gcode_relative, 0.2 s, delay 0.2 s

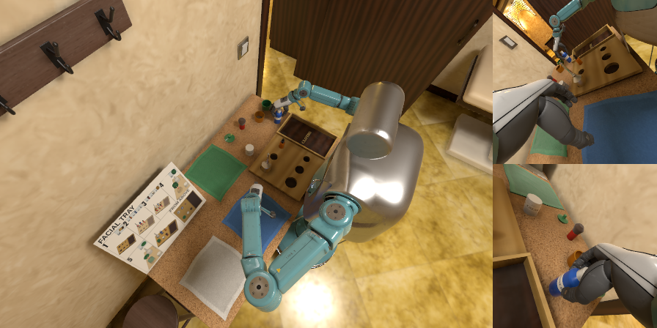R 467 -348 74, 1 0 -100, 91 42 1, 33, tips 15 23 124, 22 71 125, 4 71 125. L 330 200 163, 0 0 -100, -35 94 0, 70, tips 15 -4 125, 21 -89 126, 4 -90 125. Base. Camera 198 559 1223, 21 -41 -89, -88 -48 1

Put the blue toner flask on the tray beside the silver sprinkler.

T1 G91 G1 X0.2 Y1.8 Z24.6 A0.0 B0.0 C0.0 S18.6
